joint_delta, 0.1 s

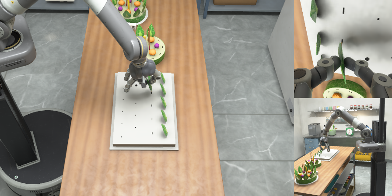R joints 20 45 -26 93 33 55 116, 592 -341 118, 26 12 -96, -90 39 -19, 3, tips 0 -16 175, 30 101 174, 0 10 178, -30 100 174. Torso joints 868. Base. Camera 183 -1234 1293, 25 55 -80, 92 -40 1

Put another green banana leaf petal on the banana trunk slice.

R500501500498499501500497t500508497i500496502m500489495r500497501
